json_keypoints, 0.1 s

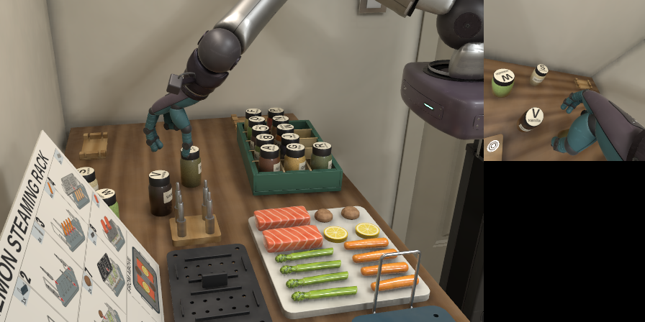R 657 18 981, -2 -1 -100, 81 -59 -1, 56, tips 15 11 125, 24 82 125, 6 82 125, -10 40 66, -21 39 59. Base. Camera 632 997 1408, -11 -90 -43, -99 12 1
{"arm": {"points": [659.4, 19.0, 1101.3, 626.8, 40.7, 981.6, 688.1, -4.4, 980.9], "thumb": [14.8, 11.2, 124.7], "index": [24.0, 82.0, 125.1], "middle": [5.8, 82.5, 125.4], "ring": [-10.2, 40.0, 65.9], "little": [-21.1, 38.8, 59.5]}, "base": [0.0, 0.0, 0.000]}

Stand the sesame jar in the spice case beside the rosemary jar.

{"arm": {"points": [732.2, 26.1, 1094.4, 700.1, 46.6, 974.3, 764.4, 5.1, 974.4], "thumb": [14.9, 11.3, 124.7], "index": [24.0, 82.6, 125.1], "middle": [6.0, 83.1, 125.4], "ring": [-10.3, 39.9, 65.7], "little": [-20.7, 38.8, 59.5]}}
